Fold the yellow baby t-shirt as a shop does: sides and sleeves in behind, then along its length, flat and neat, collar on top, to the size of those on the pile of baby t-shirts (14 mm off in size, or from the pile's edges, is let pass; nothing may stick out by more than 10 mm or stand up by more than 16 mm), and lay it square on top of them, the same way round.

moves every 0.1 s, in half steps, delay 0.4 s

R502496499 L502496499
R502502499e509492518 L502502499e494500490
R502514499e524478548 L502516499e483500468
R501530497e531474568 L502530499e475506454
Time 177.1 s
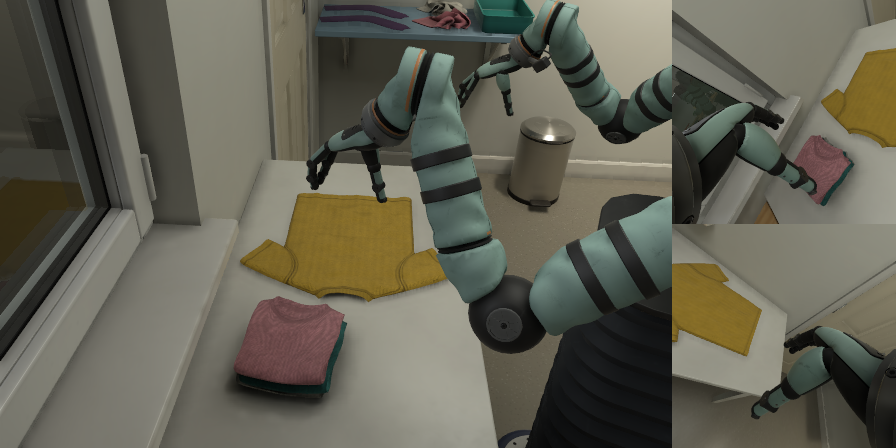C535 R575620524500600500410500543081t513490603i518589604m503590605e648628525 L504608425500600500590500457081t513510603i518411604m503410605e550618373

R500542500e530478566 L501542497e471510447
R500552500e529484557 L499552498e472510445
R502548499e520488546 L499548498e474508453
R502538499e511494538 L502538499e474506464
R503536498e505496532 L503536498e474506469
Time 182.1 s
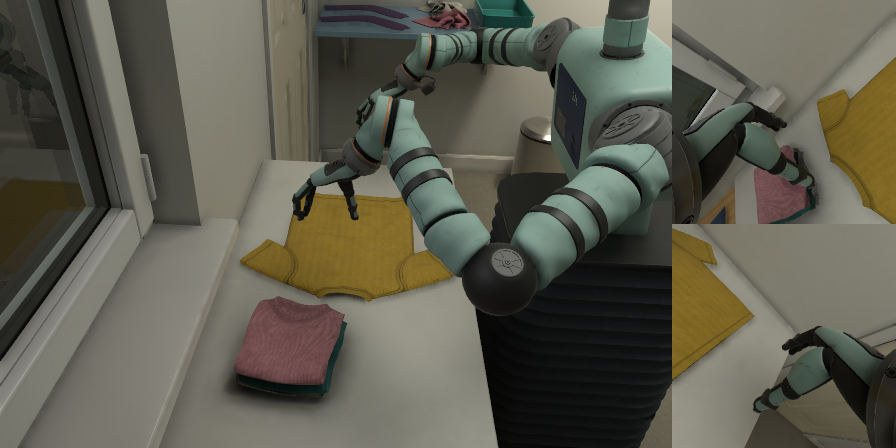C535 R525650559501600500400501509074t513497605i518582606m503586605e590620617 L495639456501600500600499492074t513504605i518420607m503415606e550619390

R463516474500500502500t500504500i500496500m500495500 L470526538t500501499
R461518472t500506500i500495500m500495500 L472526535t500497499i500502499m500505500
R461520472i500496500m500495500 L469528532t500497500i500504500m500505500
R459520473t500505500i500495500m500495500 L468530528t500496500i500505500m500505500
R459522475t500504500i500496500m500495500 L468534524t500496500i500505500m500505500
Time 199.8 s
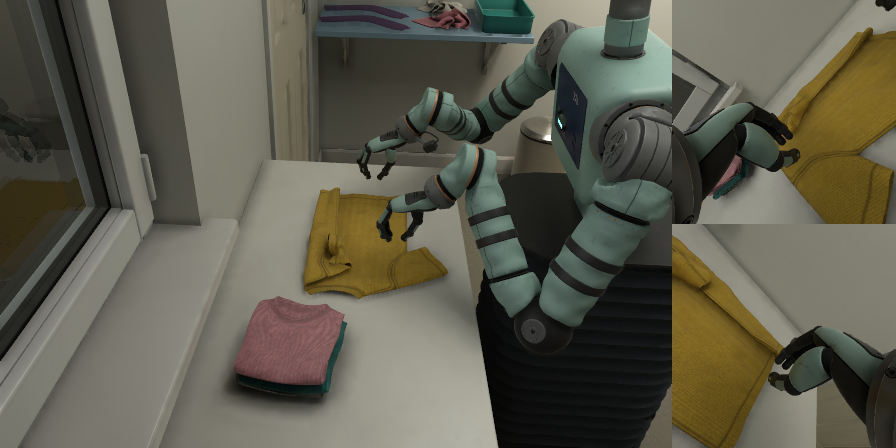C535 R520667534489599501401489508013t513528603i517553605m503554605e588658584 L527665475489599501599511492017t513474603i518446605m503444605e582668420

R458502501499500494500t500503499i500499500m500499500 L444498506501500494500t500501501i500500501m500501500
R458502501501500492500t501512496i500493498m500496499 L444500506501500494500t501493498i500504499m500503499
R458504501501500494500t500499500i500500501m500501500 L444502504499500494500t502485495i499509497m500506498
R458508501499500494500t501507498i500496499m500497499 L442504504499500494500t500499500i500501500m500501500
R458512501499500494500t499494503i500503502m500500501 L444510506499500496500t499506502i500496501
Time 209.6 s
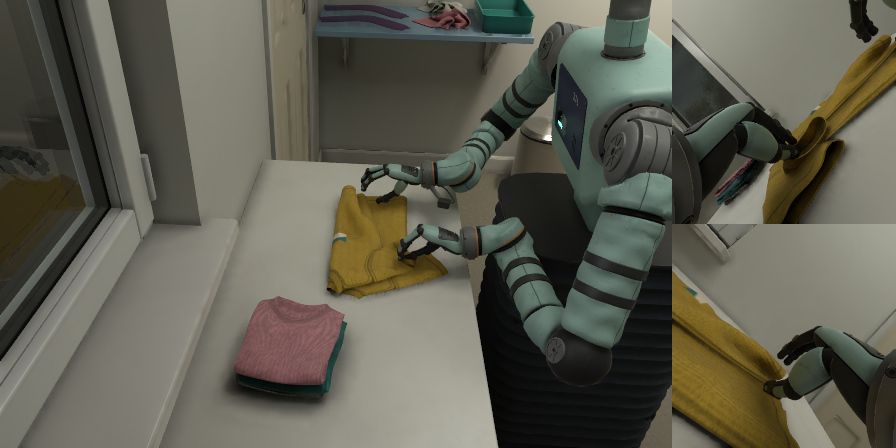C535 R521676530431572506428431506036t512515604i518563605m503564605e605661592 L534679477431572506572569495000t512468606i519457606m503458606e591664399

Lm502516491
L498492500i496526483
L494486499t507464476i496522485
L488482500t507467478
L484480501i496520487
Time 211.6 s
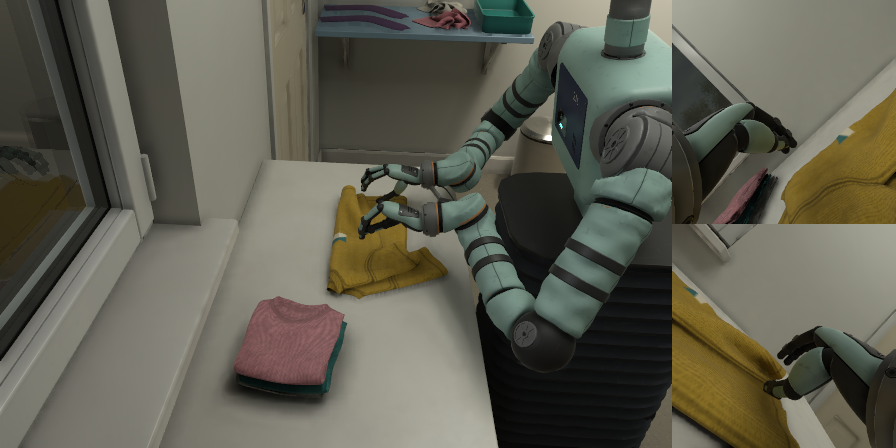C535 R521676530431572506428431506036t512515604i518563605m503564605e605661592 L512666478431572506572569494000t511454603i519461603m502458606e576658401

Li502497501
hold
Lt497509502i502497502
Lm500499500
hold
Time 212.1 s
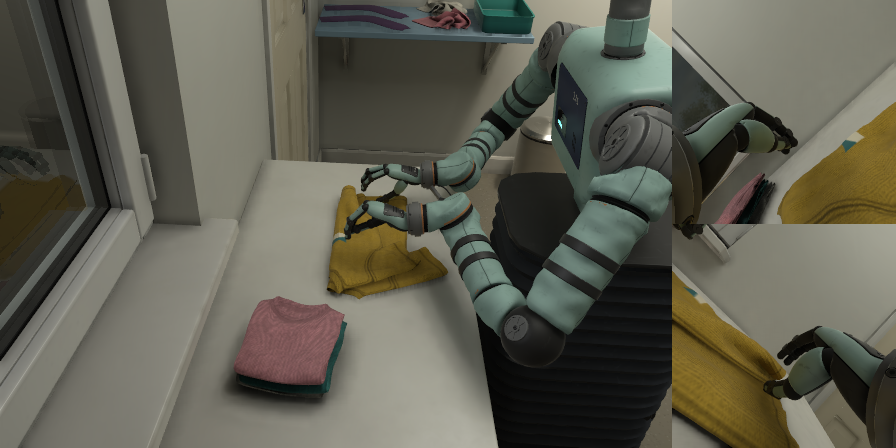C535 R521676530431572506428431506036t512515604i518563605m503564605e605661592 L507666478431572506572569494000t512456603i520460603m502459606e573657402

Lt497506501i501499500m500499500
Lm500499500
Lm500501500
Lt497505502
Li500499501
Lt497505502m500499500
Lt497506502
Li501499500
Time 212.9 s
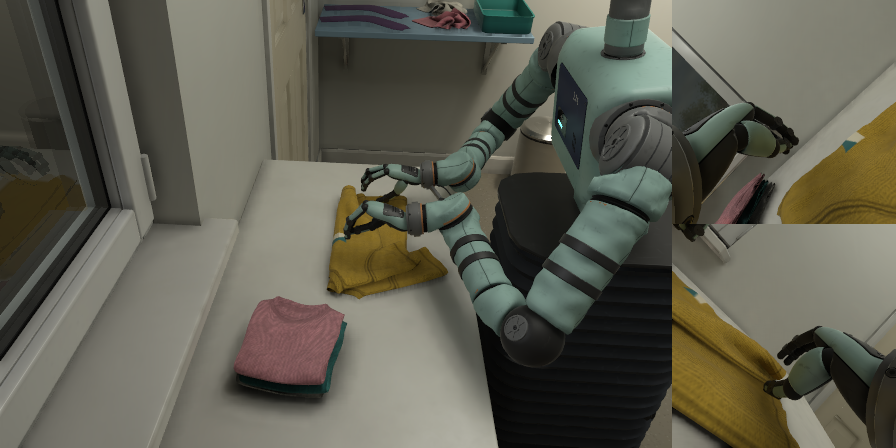C535 R521676530431572506428431506036t512515604i518563605m503564605e605661592 L507666478431572506572569494000t512457603i521460604m502459606e573657402

Lt497507501i501498500
Lt497507501
hold
Lt497504501i500500501
Li500501500m501500500
Lm500499500
Lt497505501i500500499
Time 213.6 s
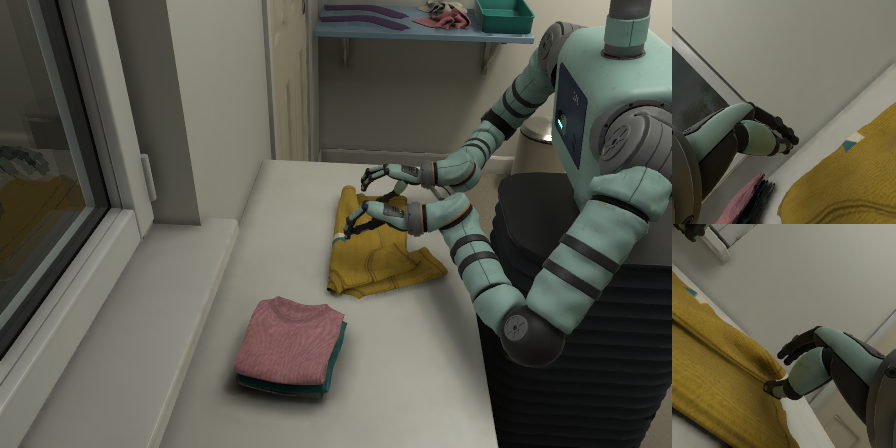C535 R521676530431572506428431506036t512515604i518563605m503564605e605661592 L507666478431572506572569494000t512457603i522459604m502459606e573657402

Li500499500
Lt497504501m500500501
Lt497503501i499501500m500501500
hold
Lt497504501i500501500m500499500
Li500499500m500499500
hold
L508496499t497506501i500499500m500498500
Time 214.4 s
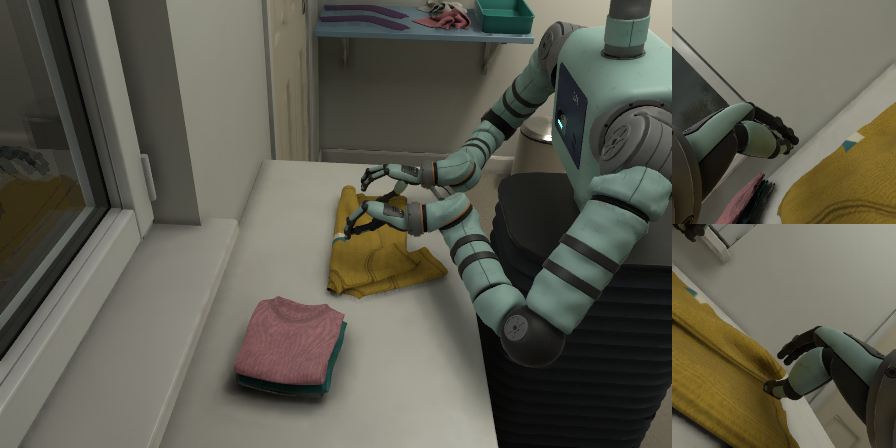C535 R521676530431572506428431506036t512515604i518563605m503564605e605661592 L507666478431572506572569494000t512458602i521459604m502459606e573657402

L516496499t497507502i500498501
L524498500t497514502i500492501m499492501
L528498499t497510502i500494500m499495501
L532498498t497513502i501493500m499492501
L534498498t500505501i500497500m501498500
L538500497t501507500i499495500m501494499e515508495
L540500497t502502500i498498501m501498500e517508495
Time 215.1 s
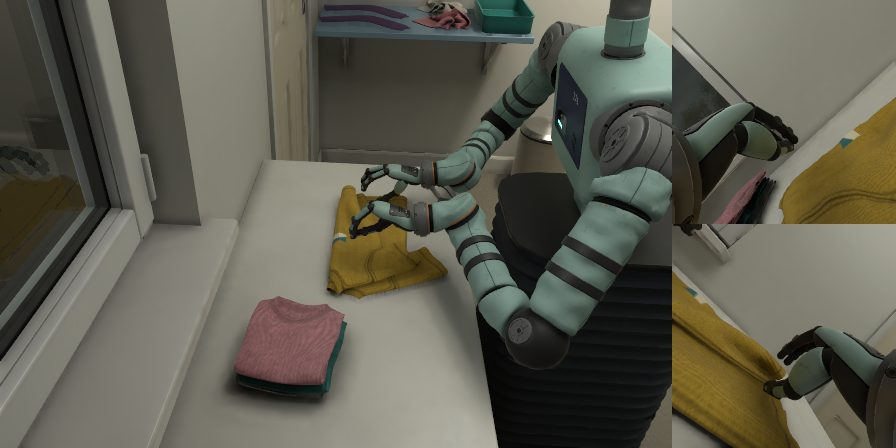C535 R521676530431572506428431506036t512515604i518563605m503564605e605661592 L512666478431572506572569494000t510466604i521454605m502454606e576658401

L544500498t502506500i499495501m501494500e524510496
L544500498t501501500i499499500m500498500e526510498
L547502500t501506500i499494500m500493500e526510498
L548502498t501500500i498499500m500499500
L549504500t501506500i499494500m500495500
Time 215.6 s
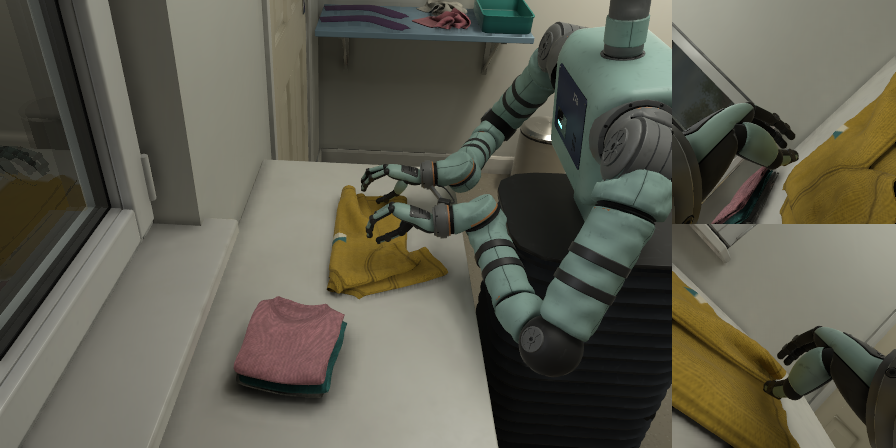C535 R521676530431572506428431506036t512515604i518563605m503564605e605661592 L523666477431572506572570494015t511475605i520447606m503447606e582661400

L549506500t501501500i499499500m501500500
L547506500500500502500t501506500i499494500m501494500
L544508498t501505500i499495500e522506496
L536508500498500502500e516504497
L529510501i500498500e516502499
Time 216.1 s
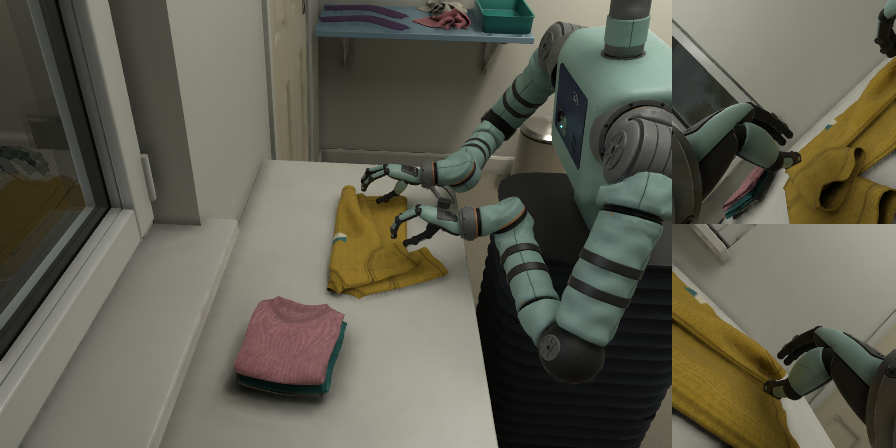C535 R521676530431572506428431506036t512515604i518563605m503564605e605661592 L535668477431572506572569495024t512479605i518442605m503443606e590664399

L522512500500500502500e514502498
L518514499
L512516500500500502500
L508514501
L504508501500500502500
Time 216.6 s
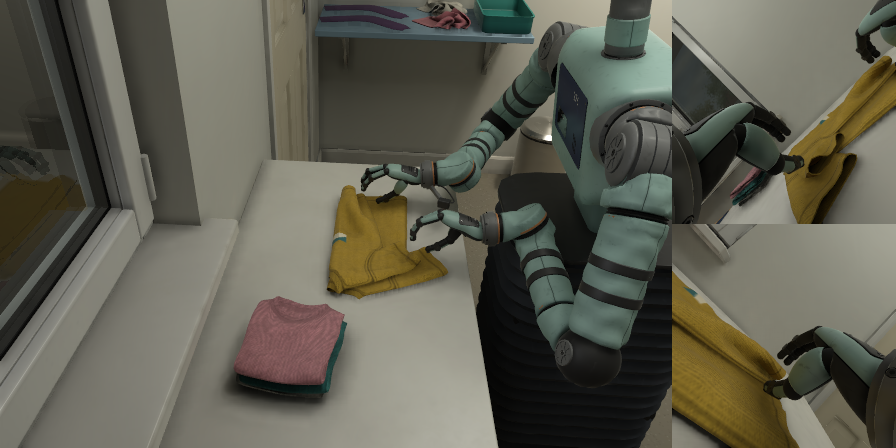C535 R521676530431572506428431506036t512515604i518563605m503564605e605661592 L544671477429570506570571494033t513484605i518438605m504438606e596665399

L502502500
hold
hold
L494506501t500499500i500501500m500501500
L486514502t500497500i500503500m500502499
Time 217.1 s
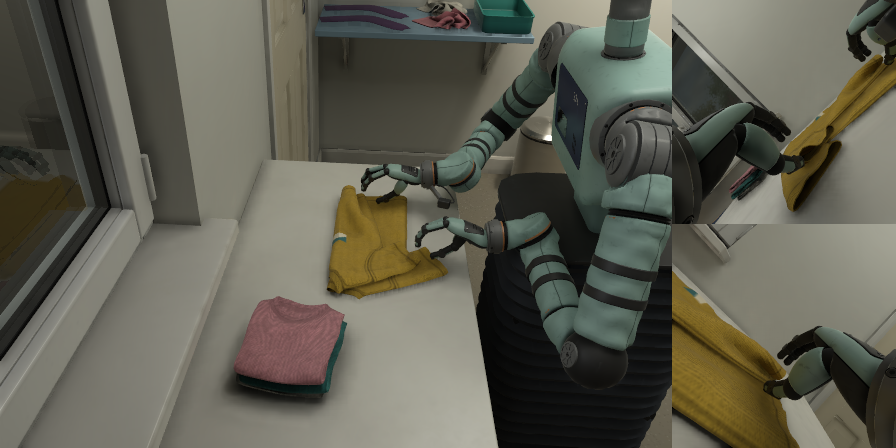C535 R521676530431572506428431506036t512515604i518563605m503564605e605661592 L545674477428569506569572495034t513484605i518438605m504438606e597666399

L482514501t500494499m500503499
L482510501t500498500m500503500
L484506501t500495499i500503499m500502499
L484504501t501486497i500510498m500505499
L484502501t500498500i500502500m500501500
